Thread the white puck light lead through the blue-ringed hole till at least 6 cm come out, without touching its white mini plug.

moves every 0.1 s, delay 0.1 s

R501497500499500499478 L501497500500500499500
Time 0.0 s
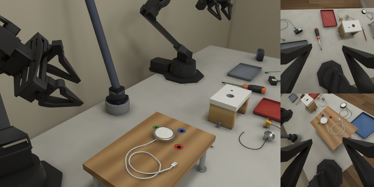C527 R471555359560574529518523404066 L599556542530578445417493444066

R502497500497497498500
R505496499492493498500
R508496499484483497500
R512495500476473496500
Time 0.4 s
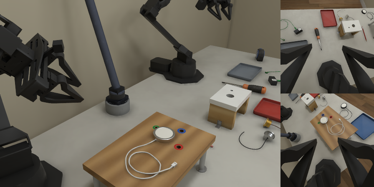C527 R471555359559575529522519404044 L599556542530578445417493444066

R514496501470463495500
R516497503467458494500
R516498503467455494500
R516499503468454495500
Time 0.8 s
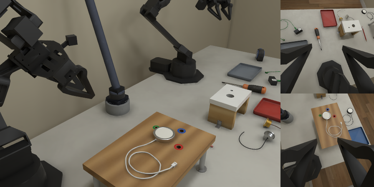C527 R475556360550582527560489421044 L599556542530578445417493444066

R515500502469453495500
R515501502469453496500
R514501501470452496500
R514501502471452496500
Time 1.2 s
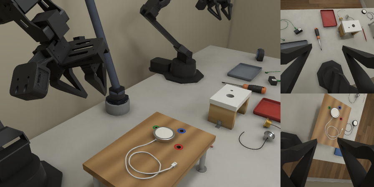C527 R479557361539590521590468471044 L599556542530578445417493444066

R514501501472451496500
R514502501473450497500
R514503501474450497500
R514505502475450498500
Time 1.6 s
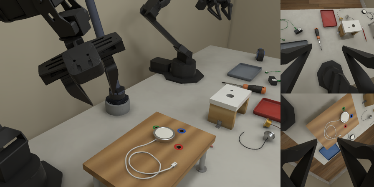C527 R483560362530595513588467535044 L599556542530578445417493444066

R514505502476450499500
R514505502476449499500
R513506501477449500500
R511509501477448502500
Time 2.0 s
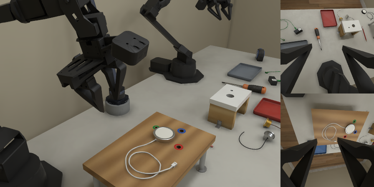C527 R487563362524597503551485584044 L599556542530578445417493444066

R510510501477449503500
R509510501478448504500
R509510501478448504500
R509510500478448505500
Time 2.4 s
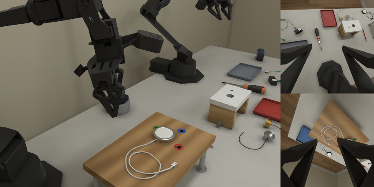C527 R490567363520597490486512598044 L599556542530578445417493444066

R509510500478449505500
R509511500478449506500
R509511500478449506500
R509510501478449507500
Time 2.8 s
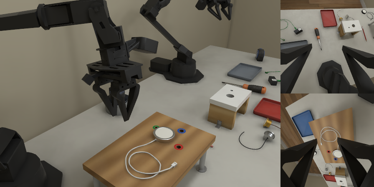C527 R492570363521596481438528573044 L599556542530578445417493444066

R508508500478449506500
R506504500478450505500
R506503500477450505500
R505502500477450505500
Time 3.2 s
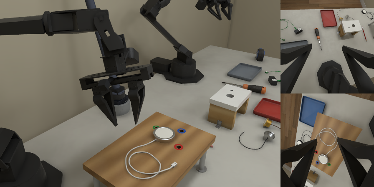C527 R495574363526592472407531518044 L599556542530578445417493444066

R505504500476450506500
R506506500475451507500
R505506500475454507500
R505506500477458506500
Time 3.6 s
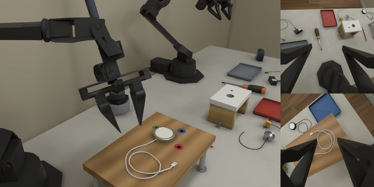C527 R496577363534587465411517457044 L599556542530578445417493444066

R505510500483469505500
R506516498490482503500
R505516498496493501500
R504512499
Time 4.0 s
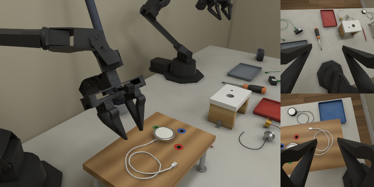C527 R498581363540584462430501429044 L599556542530578445417493444066

R502506499499500500500
hold
R501499499499500500472
R500502499
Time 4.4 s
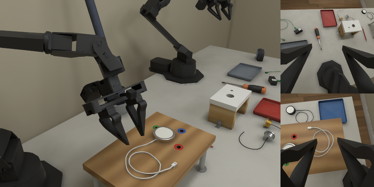C527 R498584363540584462430500428044 L599556542530578445417493444066

R499506499500499499500
R499515498500499498500
R499525497500498497500
R500531496500498497500
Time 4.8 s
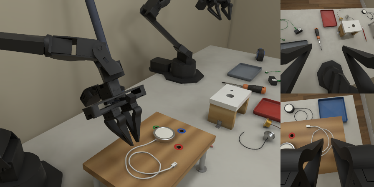C527 R498587363540584462431500428016 L599556542530578445417493444066

R502535495500497497500
R503534495
R504531496
R503524497500498499500
